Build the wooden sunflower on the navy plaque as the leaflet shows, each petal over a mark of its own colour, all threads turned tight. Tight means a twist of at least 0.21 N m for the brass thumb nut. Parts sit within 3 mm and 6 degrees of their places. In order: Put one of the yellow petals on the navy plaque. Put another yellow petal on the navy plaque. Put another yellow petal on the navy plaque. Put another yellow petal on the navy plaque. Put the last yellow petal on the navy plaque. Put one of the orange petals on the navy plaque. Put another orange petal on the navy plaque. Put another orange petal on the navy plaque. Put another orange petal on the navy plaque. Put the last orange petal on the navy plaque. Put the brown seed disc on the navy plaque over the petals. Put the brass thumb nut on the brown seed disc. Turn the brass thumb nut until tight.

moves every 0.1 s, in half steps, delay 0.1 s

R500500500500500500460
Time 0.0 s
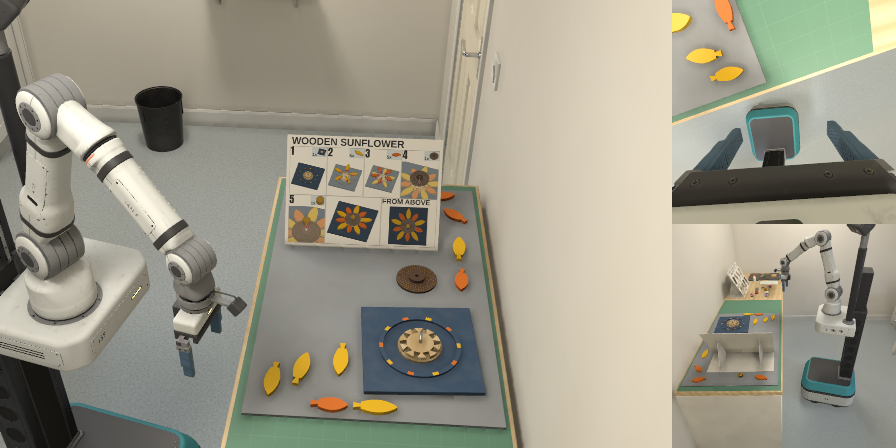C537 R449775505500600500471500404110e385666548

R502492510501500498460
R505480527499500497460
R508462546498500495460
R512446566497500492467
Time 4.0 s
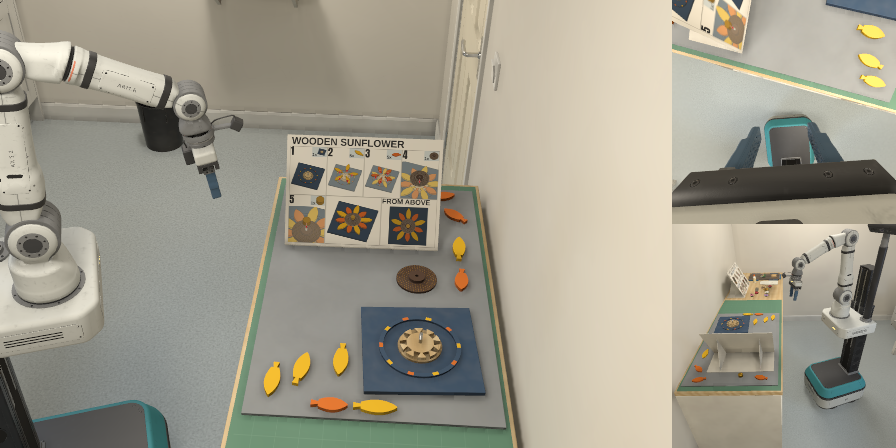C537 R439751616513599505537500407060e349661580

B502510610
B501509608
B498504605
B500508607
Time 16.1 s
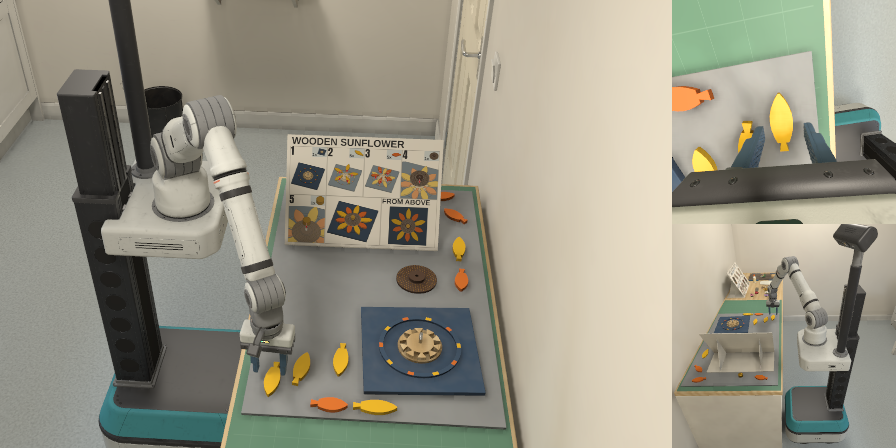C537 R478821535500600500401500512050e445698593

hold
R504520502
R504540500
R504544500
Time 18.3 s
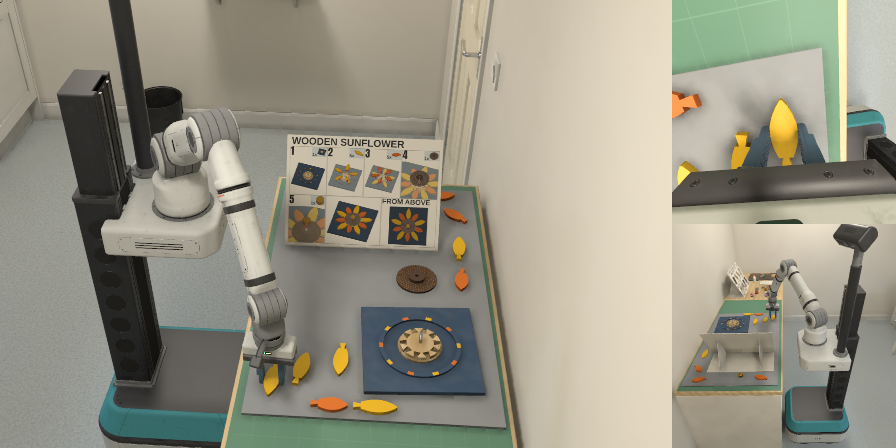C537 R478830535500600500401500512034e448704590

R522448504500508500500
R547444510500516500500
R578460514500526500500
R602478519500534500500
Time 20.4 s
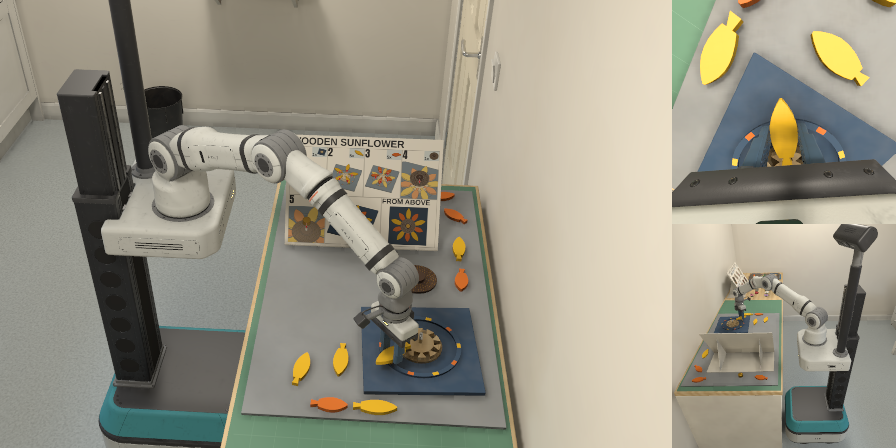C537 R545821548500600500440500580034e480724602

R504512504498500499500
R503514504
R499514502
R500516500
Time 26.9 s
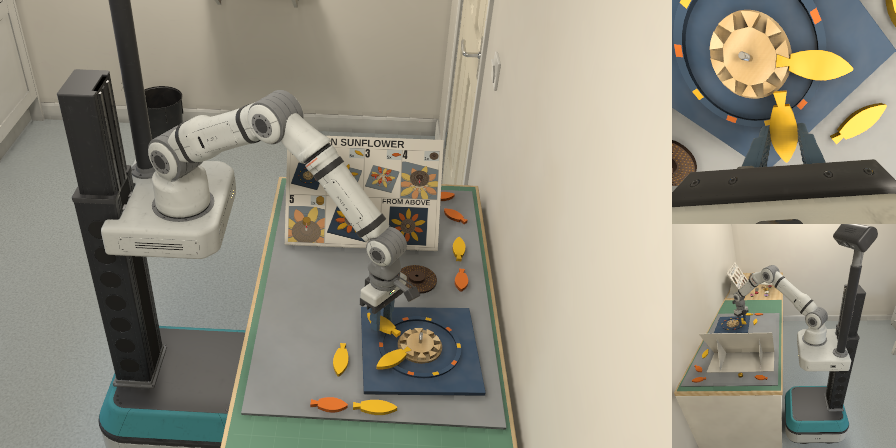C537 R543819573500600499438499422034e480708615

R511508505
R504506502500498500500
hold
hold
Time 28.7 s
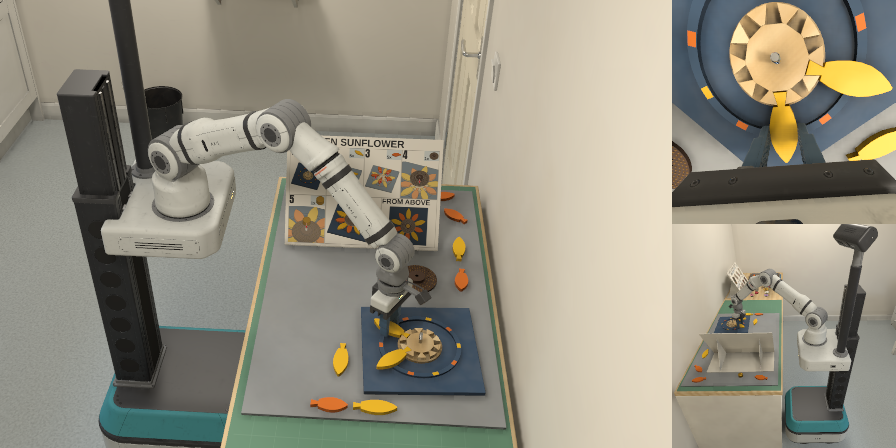C537 R545826574500600499443499418039e482712615

R500500500
R500492500
R500478500
R494466495498508499500
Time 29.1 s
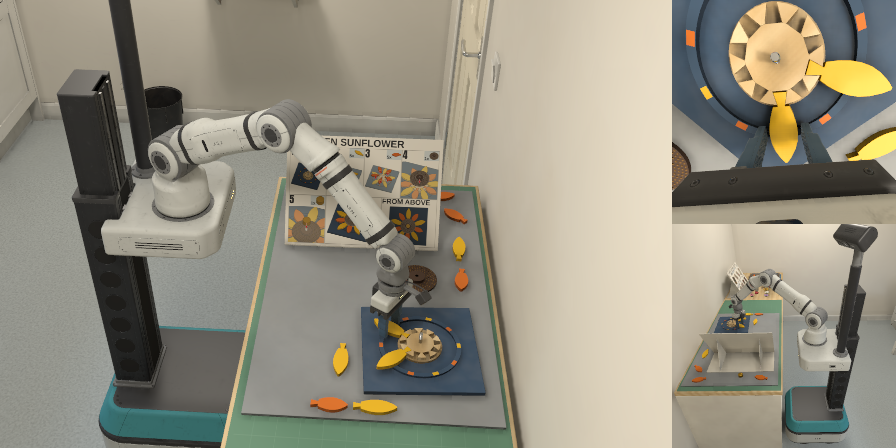C537 R545825574500600499443499418044e482711615

R479464483496520500500
R463472471491536500507
R449486459487552498500
R439494452484564497500
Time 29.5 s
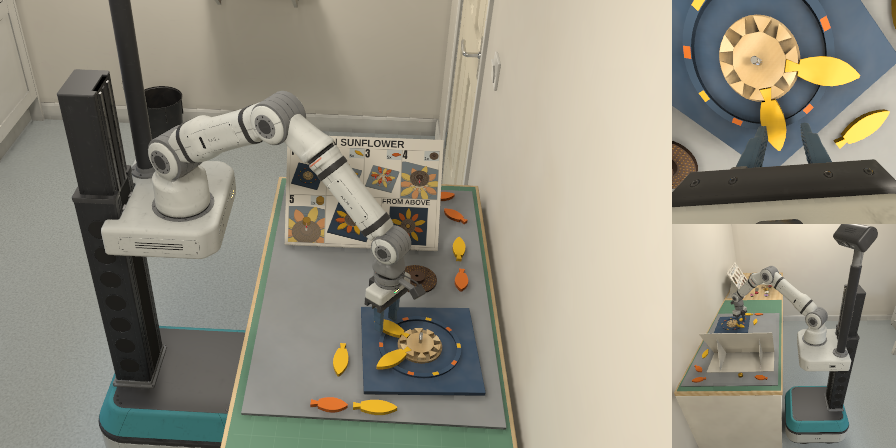C537 R540818570500600494428496431045e477705615

R434498448484566497500
R436498448483566494500
R435500450484566492500
R441500453485562490500
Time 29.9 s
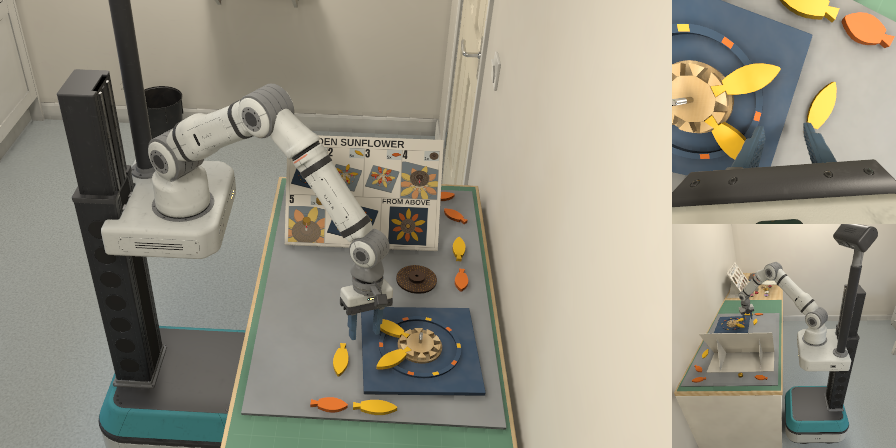C537 R527818559498599483404494473050e471700612

R447506458485554490500
R460512469488540492500
R478512482494522495500
R490510493498510499500
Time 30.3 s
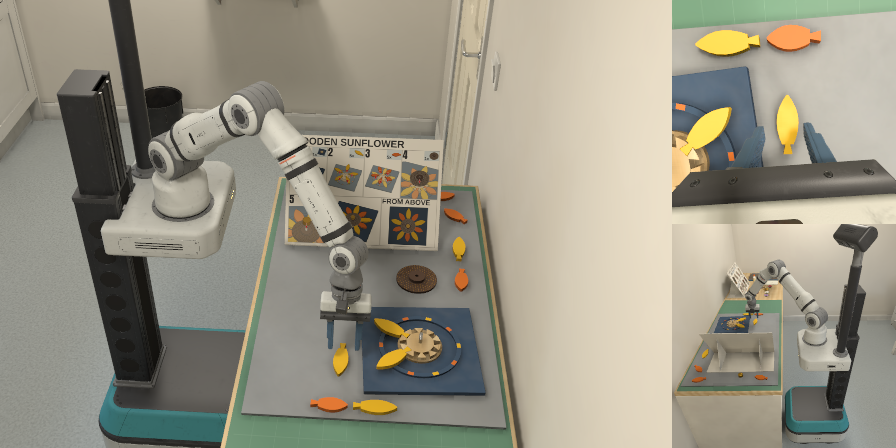C537 R517820551498597475400500508050e468699610

hold
hold
hold
R501510498
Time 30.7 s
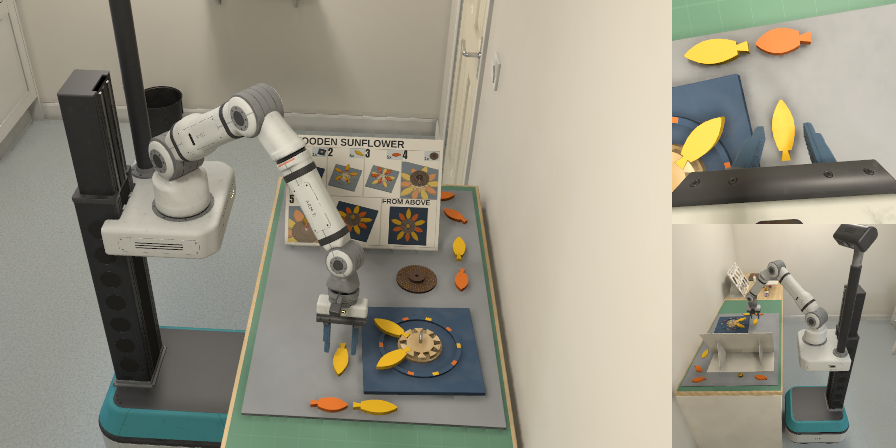C537 R516821550497597475401500510050e468700609

R501520498
R501526498498500499500
R502526501
R502526501
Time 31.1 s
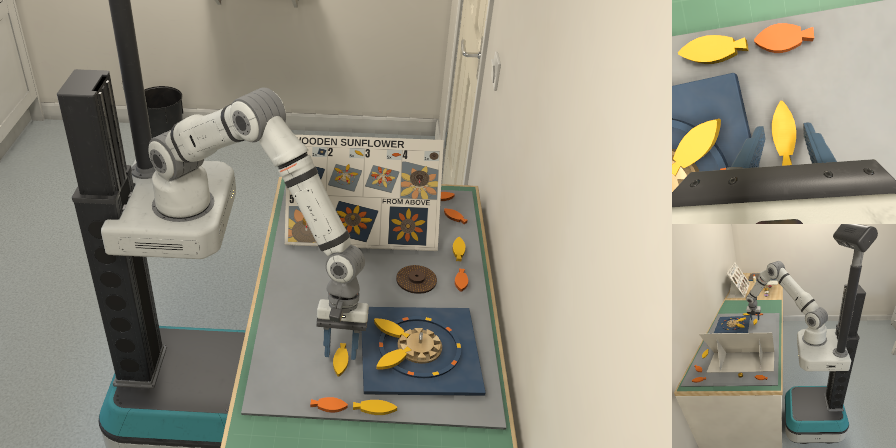C537 R517825550497596474401500510050e469702608

R500526500
R498518499
hold
hold
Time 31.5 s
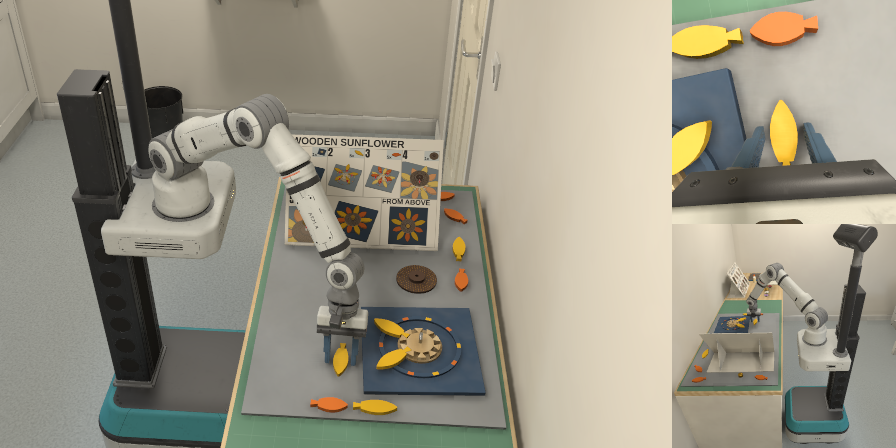C537 R517829550497596474401500510050e471705607

R500500500500500500476
hold
hold
hold
hold
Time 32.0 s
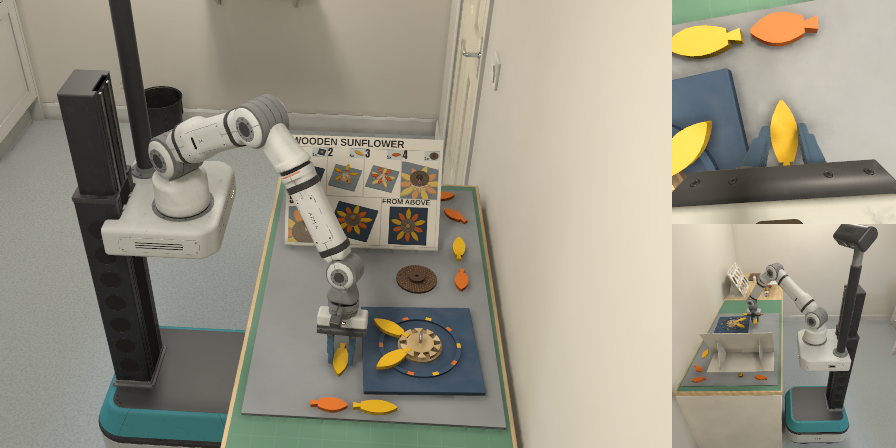C537 R517829550497596474401500510034e471705607

hold
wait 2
R500482500
R504466500500498500500
R520450496500494500500
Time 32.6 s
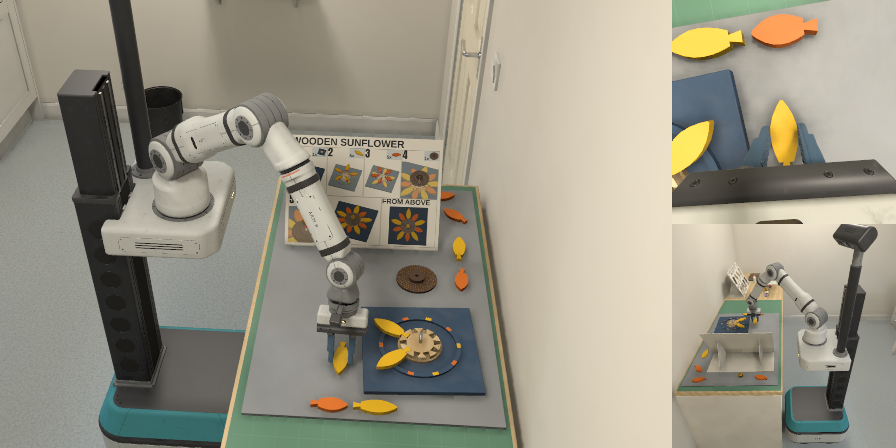C537 R517826550498596474400500510034e470703608

R542446492500490500500
R574458485502484501500
R598478482502478501500
R610494481500474500500
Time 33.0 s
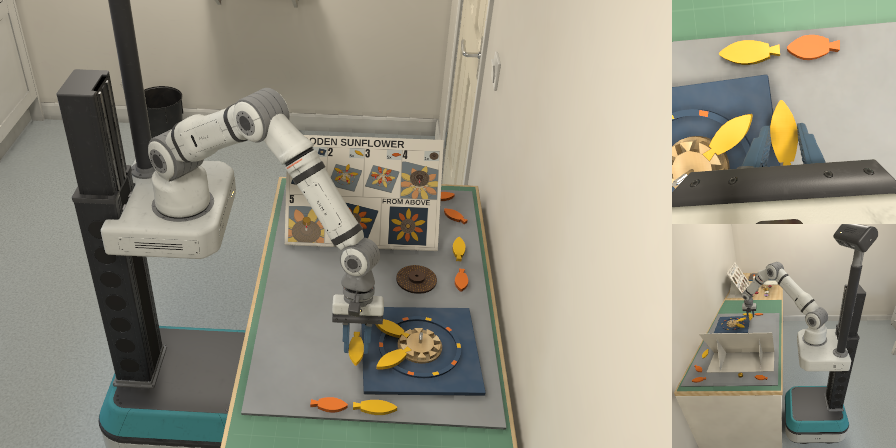C537 R528817548499597474400500501034e471703610

R613500480499474497500
R611500479499474497500
R609502478498474499500
R605506481498476499500
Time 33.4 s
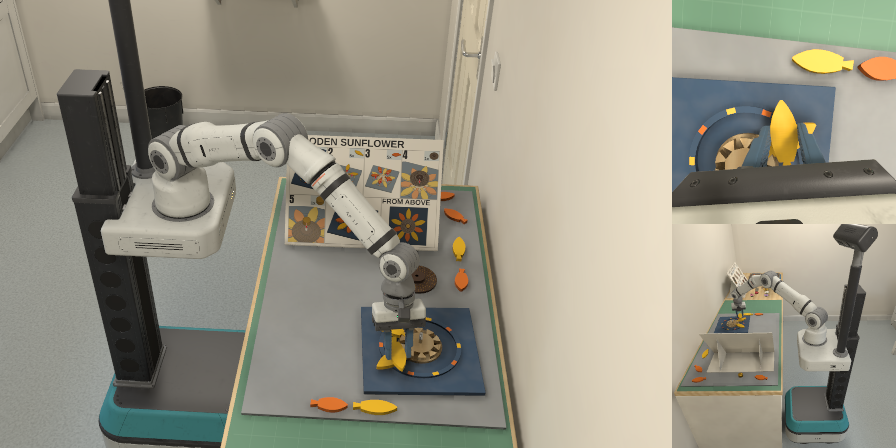C537 R555817543505597475402500480034e483722608

R595510484498478499500
R566512488499484497500
R538512492499492497500
R515506496
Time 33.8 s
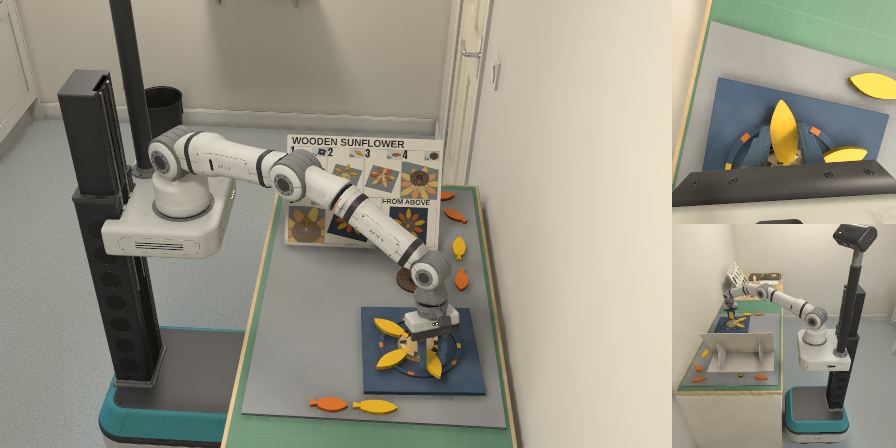C537 R569820541508597475405500468034e490742606

R505506498498498499500
hold
R500500500500500500500
R500498500
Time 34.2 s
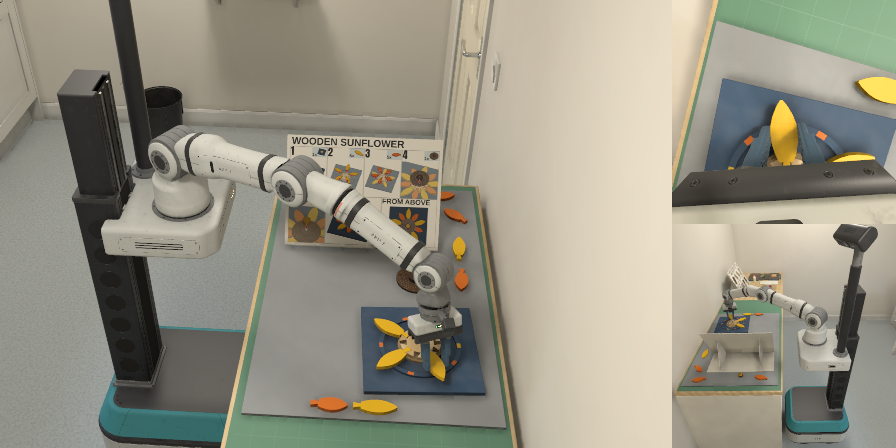C537 R570820541509596475405500468034e490743606

hold
hold
R498504499
R500508500
R500512500
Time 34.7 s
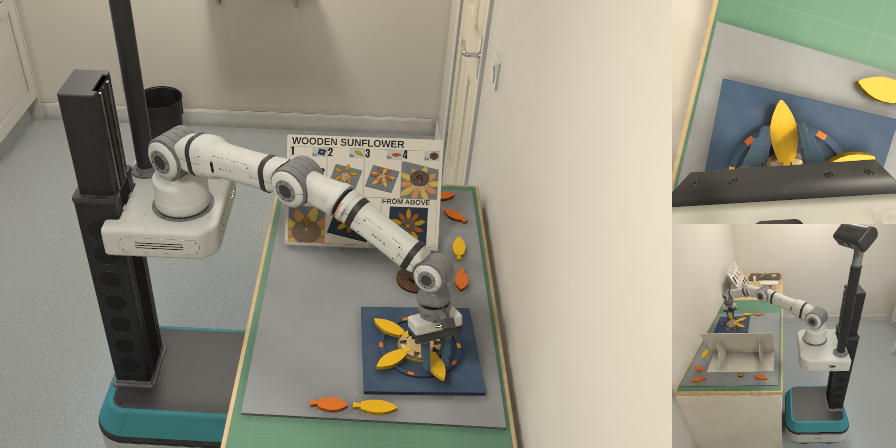C537 R570821541509596475405500468034e490744606

R499514502
R499516502
R500514500
hold
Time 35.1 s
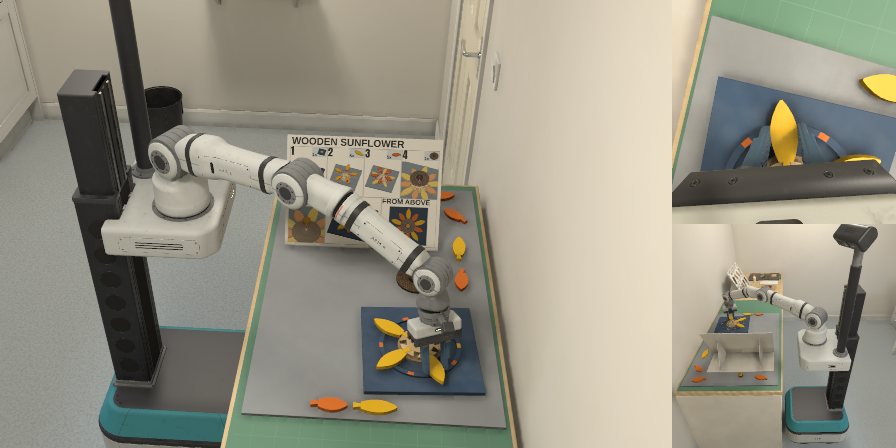C537 R570824541509596475405500468034e490745606

hold
R500502500502500501510
R500502500502500501509
hold
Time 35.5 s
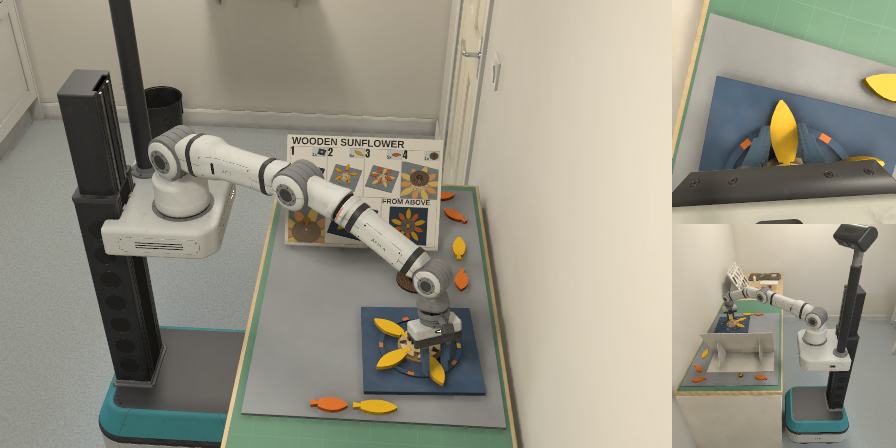C537 R570825541508597475405500468035e490747606

hold
R498496499
R498484499
R498470499
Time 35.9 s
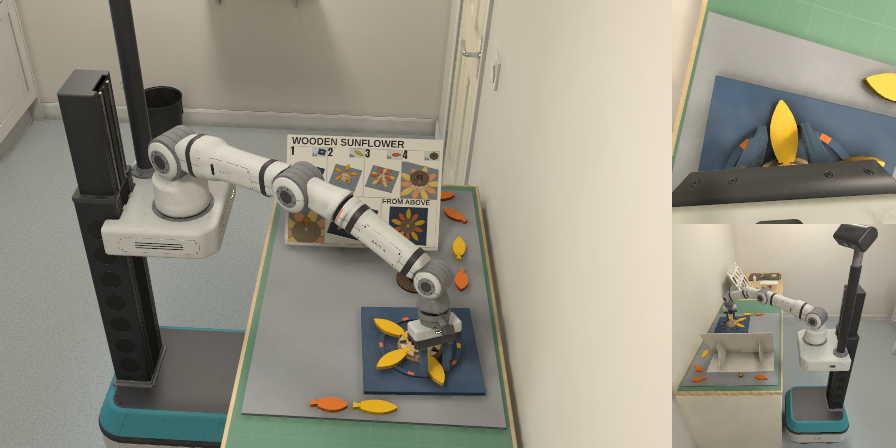C537 R570824541508597476405500468043e490746606

R490464493501490503500
R477468484503476504500
R458482473505460507500
R446492465505446507500
